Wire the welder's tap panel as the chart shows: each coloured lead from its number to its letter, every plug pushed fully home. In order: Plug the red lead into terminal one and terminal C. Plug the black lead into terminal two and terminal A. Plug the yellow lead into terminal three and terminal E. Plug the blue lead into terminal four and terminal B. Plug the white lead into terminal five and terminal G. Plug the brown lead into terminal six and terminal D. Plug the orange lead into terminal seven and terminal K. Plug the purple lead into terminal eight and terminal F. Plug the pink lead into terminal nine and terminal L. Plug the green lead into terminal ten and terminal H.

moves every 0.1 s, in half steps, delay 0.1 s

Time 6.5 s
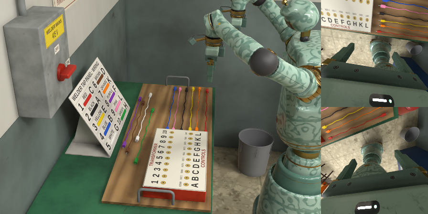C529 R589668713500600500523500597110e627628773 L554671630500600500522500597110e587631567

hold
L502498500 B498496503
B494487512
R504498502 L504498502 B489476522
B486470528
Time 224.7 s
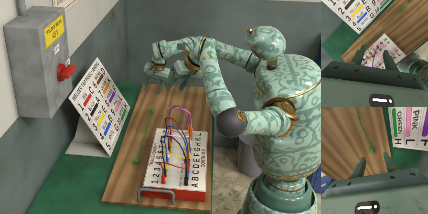C529 R493716679484597517405480523051e554673721 L516672598456585528585528545052e557663524

R501550510533498480500 L495510455489506487500
R501550510533498480500 L495510457489504487500
R501550510533498480500 L495510457487504486500
R499550510533498480500 L495510457487506486500
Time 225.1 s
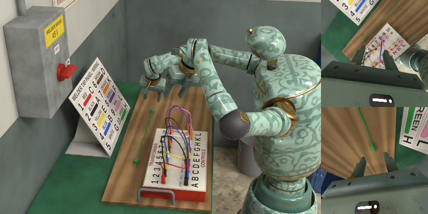C529 R493728682500590543402492517051e549677703 L514675588468592522589522539052e559664521

R499546510530498481500 L497508459489504487500
R499534506523498489500 L497506471493502491500
R502520504515498494500 L498502484494502495500
R502508502 L501500492
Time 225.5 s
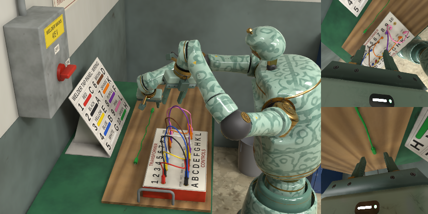C529 R492736683508581557401499515051e548683693 L513676582475595517592518536052e560663520

R502504500502500498500 L502500498498500498500
hold
hold
hold
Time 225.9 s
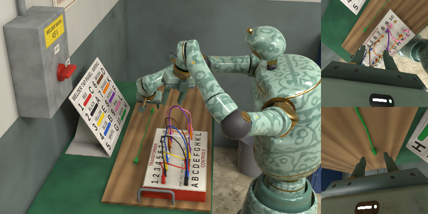C529 R493737684509580559401500515051e548685690 L513677581476596516592517535052e560663521

R503506510508500499470
R506514521516500498500
R507524523518500498500
R506526521516500498500
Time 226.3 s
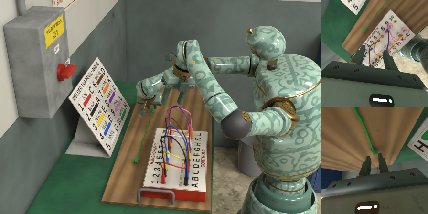C529 R493740687510574566401500515021e548687689 L513677581476596516592517535052e560663521

R504522515510500499500
R503516506
R502508502502500500500
hold
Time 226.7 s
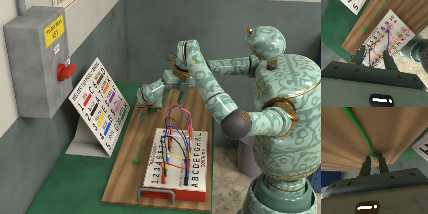C529 R494743689511571570401500515021e548690689 L513677581476596516592517535052e560663521

hold
hold
R502498500500500500478
hold
hold
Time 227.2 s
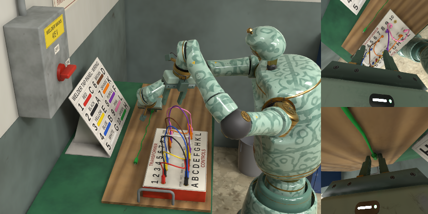C529 R494743689511571570401500515014e548691688 L513677581476596516592517535052e560663521

hold
R500496500
R500482500
R502468500
R502474500 L502498498
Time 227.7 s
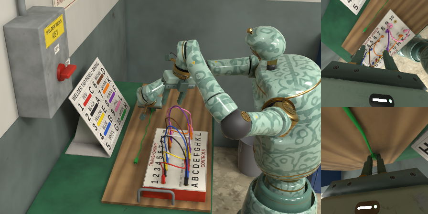C529 R494741689511571570401500515013e548690688 L513677581476596516592517535052e560663521

R502490500
hold
hold
hold
B500494500
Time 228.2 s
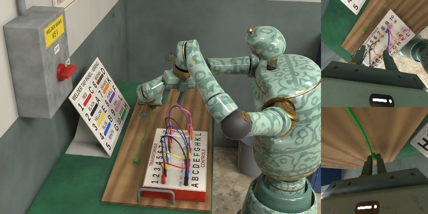C529 R494739689511571570401500515013e548688689 L513677581476596516592517535052e560663520

B500482500
B501470500
B501459500
B501450500
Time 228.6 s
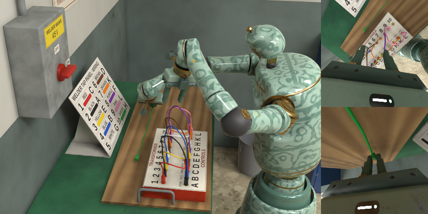C529 R495739698511571570401500516013e549688701 L514676590476596516592517535052e561663532

B501443500
B500437500
B500435500
B501436500
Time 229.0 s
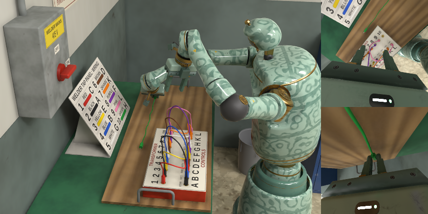C529 R497739719511571570401500515013e551688720 L516677611476596516592517535052e563663551

B501439499
B501445499
B501453500
B500464500
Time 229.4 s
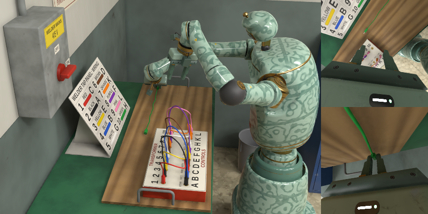C529 R500739746511571570401500516013e554688746 L519677638476596516592517535052e566663577

B500476500
B500489500
hold
L500500496
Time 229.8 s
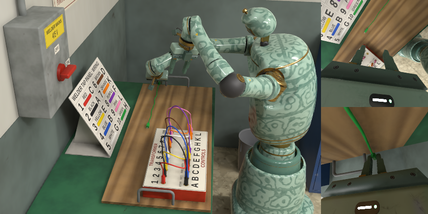C529 R502739757511571570401500516013e556688757 L520676649476596516592517535052e567663588

hold
hold
hold
hold
